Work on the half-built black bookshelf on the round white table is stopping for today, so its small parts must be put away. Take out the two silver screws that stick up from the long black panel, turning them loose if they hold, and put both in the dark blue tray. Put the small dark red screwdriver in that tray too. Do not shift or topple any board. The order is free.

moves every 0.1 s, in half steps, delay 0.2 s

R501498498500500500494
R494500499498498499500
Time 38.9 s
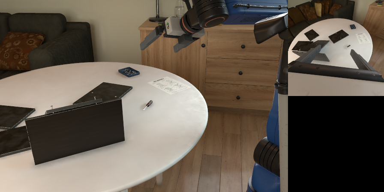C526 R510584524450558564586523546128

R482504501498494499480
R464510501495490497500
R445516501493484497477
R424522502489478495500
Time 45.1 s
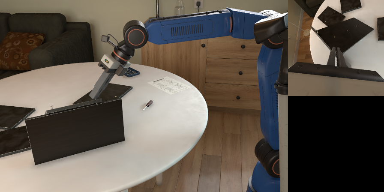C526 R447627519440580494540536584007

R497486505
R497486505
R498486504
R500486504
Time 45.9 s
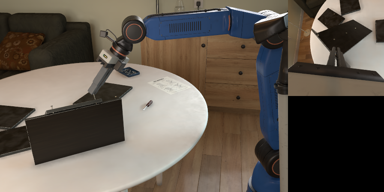C526 R446624521440580494540536584007

hold
R499486506
R498476519
R499474546500504500500
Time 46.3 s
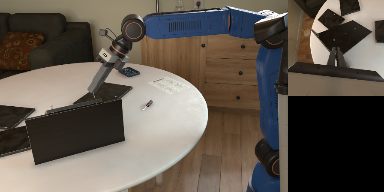C526 R446623522440580494540536584007

R503482570501506498500
R509496595502508496500
R514508608500510496500
R517514616500512496500
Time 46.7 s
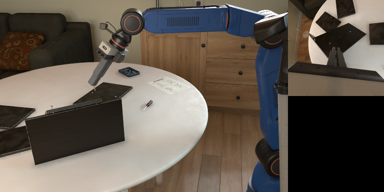C526 R445619533441581496543536583007

R518514614502512496500
R518514614503512495500
R517514616503512495500
R517514616503512495500
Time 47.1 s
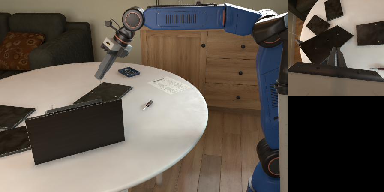C526 R448623556443582500550535579007

R517514616503512495500
R517514616503512495500
R517514616503512495500
R518514614502512496500
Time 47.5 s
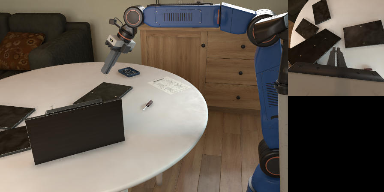C526 R452626581447584505557532575007

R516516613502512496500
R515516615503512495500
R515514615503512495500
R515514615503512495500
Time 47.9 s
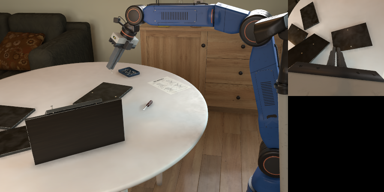C526 R455630604450586509564530571007

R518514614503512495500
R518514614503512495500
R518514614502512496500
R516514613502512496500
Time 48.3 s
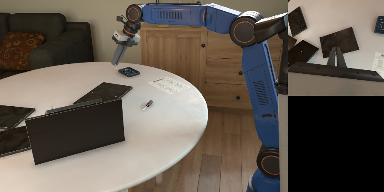C526 R458634628454588513571527565007

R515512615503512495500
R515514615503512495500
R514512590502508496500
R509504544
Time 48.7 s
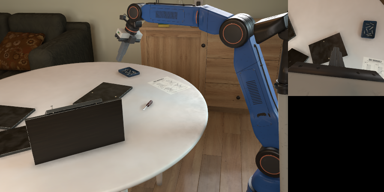C526 R461637652459589517577524559000

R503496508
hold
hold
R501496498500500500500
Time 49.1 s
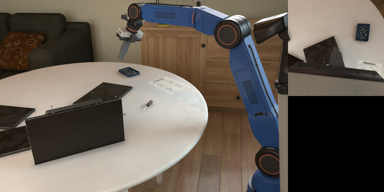C526 R462639661460590518578523558000

hold
R503498495
R504500482501498498500
R506504463501496498506
R508510440502496496500
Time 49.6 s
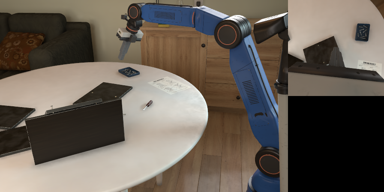C526 R462639661460590518578523558000

R510516421503494495508
R512524402502492492500
R516526393502492492503
R516526389502492492500
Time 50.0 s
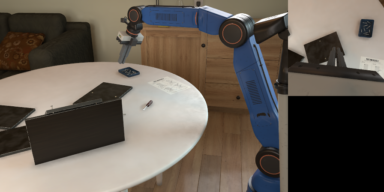C526 R463642650462591518577520560006

R514526388502492490504
R514526388502492490500
R514526388502490492503
R516526389502490492500
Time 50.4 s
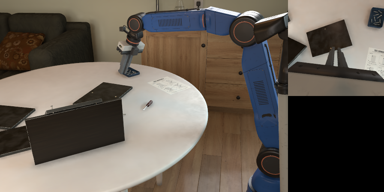C526 R466648628466592518575515565012

R516526389500490491503
R516528389500492491500
R515530390502492490504
R513534391502490490500
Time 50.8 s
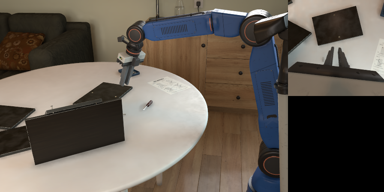C526 R469655605470594518571509570018

R510542403501488489500
R505550427500490491500
R499552455501494494500
R496542480500496496500
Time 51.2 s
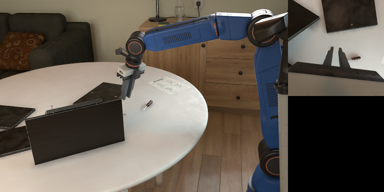C526 R472662583476595518566503575022

R498526495
R499510502
hold
hold
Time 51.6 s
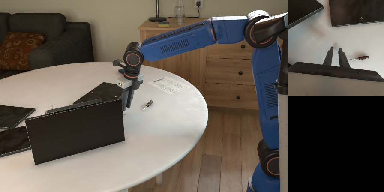C526 R471672578479596518564500577022

R501496498
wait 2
R499506502500498500500
R494518504500496500500
R493522506
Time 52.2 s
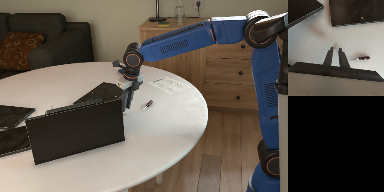C526 R471672578479596518564500577022

R494520504
R497516501
R500514500
R503508499
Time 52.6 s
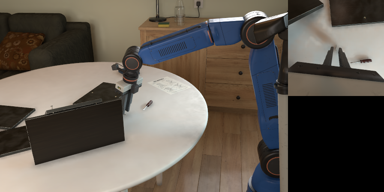C526 R470677579478596517563500578022

hold
hold
R501496498500498500497
hold
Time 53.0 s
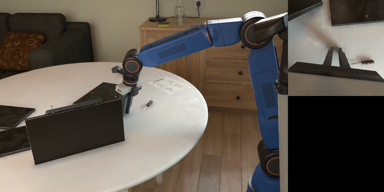C526 R470679579478596517563500578022

hold
hold
R502496501500500500497
hold
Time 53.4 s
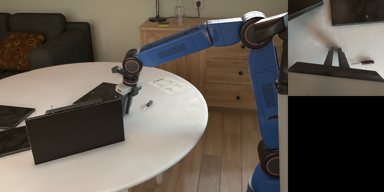C526 R469679579478596517562500579019

R501496498500500500497
R501496498
R501496498502500501497
hold
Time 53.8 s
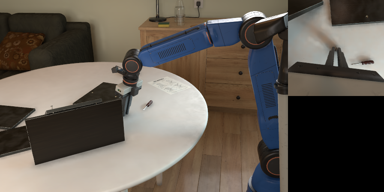C526 R469679579478596517562500579013

R503496499500500500497
hold
hold
hold
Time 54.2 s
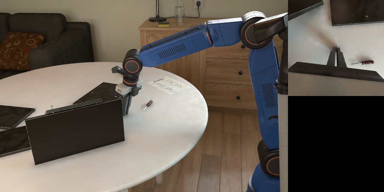C526 R470679579478596517562500579007

R500482500
R500464500500502500500
R501438507499504502500
R502422519501508503500
R504418548500510504500
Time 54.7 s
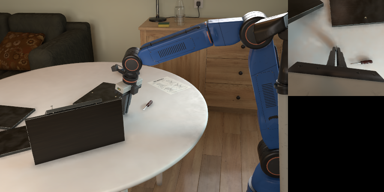C526 R469676579479596517562500578007

R502430578500512504500
R501454602500514504500
R503478614500514504500
R503492618500512504500
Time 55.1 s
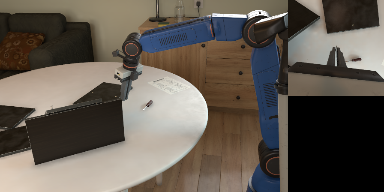C526 R470662588477596518567502574007

R502496620501512503500
R502496620501512503500
R503496618500512504500
R503496618502512505500
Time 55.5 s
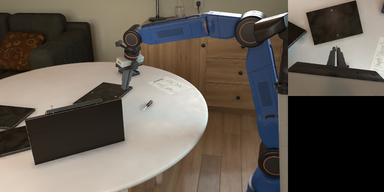C526 R470659612477595519574504568007

R503496618503512503500
R503496618503510503500
R501496617502512505500
R501494617502512505500
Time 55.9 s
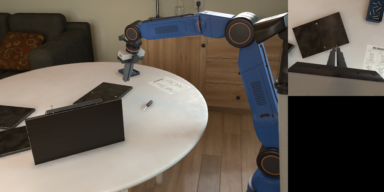C526 R470659637476595521579507561007

R502496620501512503500
R502496620501512503500
R502496620500512504500
R503494618502512505500
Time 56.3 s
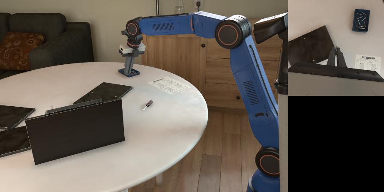C526 R470659661475594523583509555007

R503498618502512505500
R502506615502512505500
R502518611502512505500
R502534591503512503500
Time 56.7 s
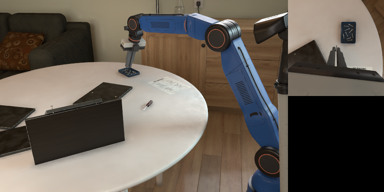C526 R470659686474594524587512547007

R499546568501510503500
R499542539501506503500
R502530521501504503500
R502512505
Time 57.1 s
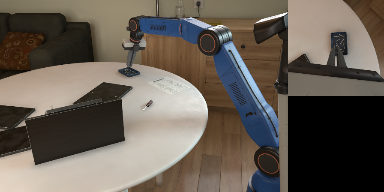C526 R470666706474593526590514540007

hold
hold
hold
hold
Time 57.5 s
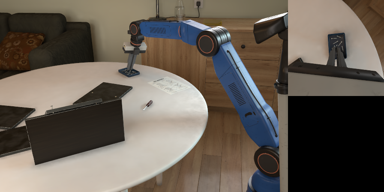C526 R471671708474593527591515539007

hold
hold
R499494497
hold
R498496499
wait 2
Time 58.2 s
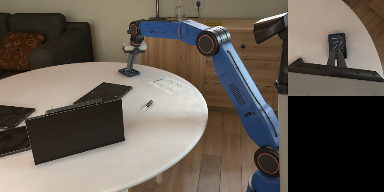C526 R470671708474593527591514539007

R500504496
R500514496
R500518496
R499516497500500500515
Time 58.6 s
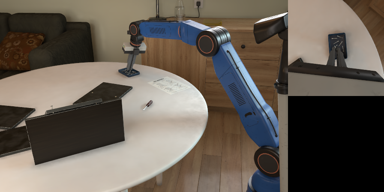C526 R470672708474593527591515539007

R499508497
hold
hold
hold
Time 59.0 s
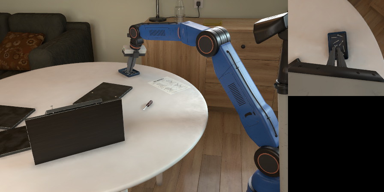C526 R470675708474593527591514539007

hold
hold
hold
hold
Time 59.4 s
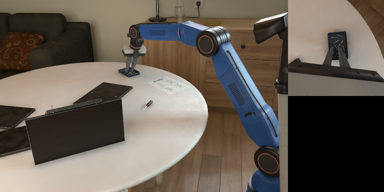C526 R470675708474593527591515539022

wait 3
R503480499
R502464496
R497438488501496503500
R494420475500492504500
R491404458500490504500
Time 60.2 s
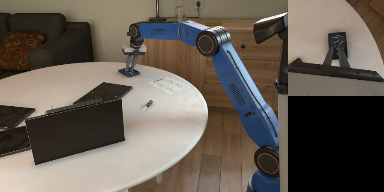C526 R470672708474593527591515539022

R487402443500490504500
R481414421499488506500
R478430404498486508500
R477444392498486508500
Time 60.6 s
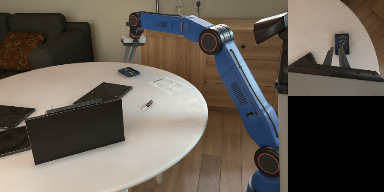C526 R468655700469592526588517544022

R472454388498486508500
R473462386500486509500
R474466384498486508500
R475468383498486508500
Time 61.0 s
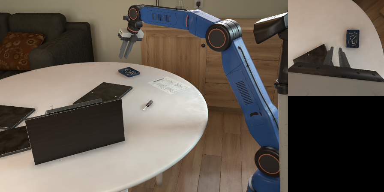C526 R463643679462590522582522552022

R474470384498486508500
R475468383498486508500
R475470383497488505500
R475470383497488505500
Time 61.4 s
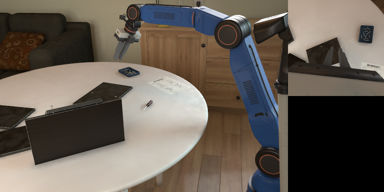C526 R457638656455587518575526560022

R474470384498488508503
R476470385498486508500
R475470383498486508500
R475470383499486506500
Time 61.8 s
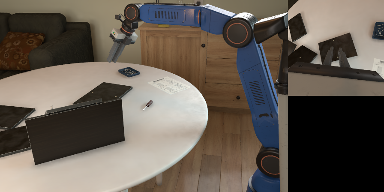C526 R452632632450585514569530566022

R475470383499486506500
R475470383497488507500
R477468383497488507500
R477470383498486508500
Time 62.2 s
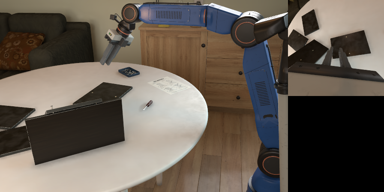C526 R446627608445583509561533572025

R475470383498486508500
R475470383498486508500
R474470384499488506500
R477470383499488506500
